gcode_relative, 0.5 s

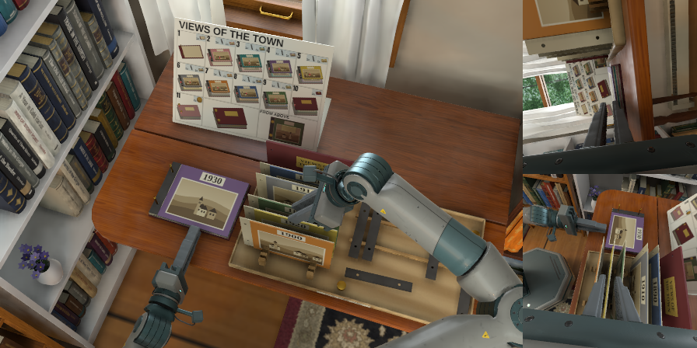R 462 -402 202, 30 40 -87, 80 -60 0, 19. L 573 -174 34, 80 -60 -6, -4 4 -100, 12. Base. Camera -27 -204 1305, 48 -12 -87, -32 -94 -4

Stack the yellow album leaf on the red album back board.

T1 G91 G1 X-0.2 Y0.5 Z-44.9
